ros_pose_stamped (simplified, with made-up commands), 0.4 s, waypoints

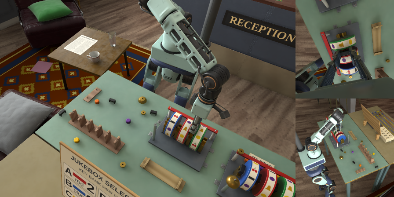R 432 277 156, -1 1 -100, 100 -8 -1, 33. Base. Camera 941 279 855, -59 -27 -76, -46 88 5
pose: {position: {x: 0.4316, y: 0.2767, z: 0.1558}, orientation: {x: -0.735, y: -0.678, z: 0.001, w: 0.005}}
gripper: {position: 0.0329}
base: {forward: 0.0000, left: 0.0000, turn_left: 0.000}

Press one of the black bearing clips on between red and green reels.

pose: {position: {x: 0.4315, y: 0.2762, z: 0.1341}, orientation: {x: -0.735, y: -0.678, z: 0.001, w: 0.005}}
gripper: {position: 0.0000}
base: {forward: 0.0001, left: 0.0001, turn_left: 0.000}
